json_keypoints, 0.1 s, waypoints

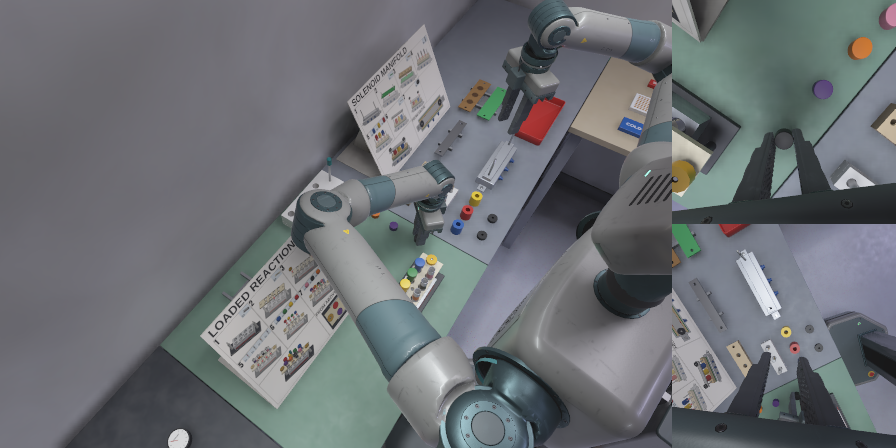R 403 -429 322, 0 0 -100, -89 46 0, 36. L 435 -192 32, 0 0 -100, 81 -59 0, 24. Base. Camera 153 405 1095, 38 -37 -85, -71 -70 -1
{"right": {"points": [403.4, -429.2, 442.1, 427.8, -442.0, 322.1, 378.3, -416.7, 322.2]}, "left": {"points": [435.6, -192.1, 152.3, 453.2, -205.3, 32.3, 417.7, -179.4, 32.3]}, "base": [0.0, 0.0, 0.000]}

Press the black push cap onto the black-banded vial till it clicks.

{"right": {"points": [403.0, -429.2, 442.0, 427.7, -441.9, 322.0, 378.3, -416.5, 322.0]}, "left": {"points": [435.6, -191.9, 188.6, 443.6, -198.0, 68.6, 427.2, -186.1, 68.6]}, "base": [0.5, 0.3, 0.000]}
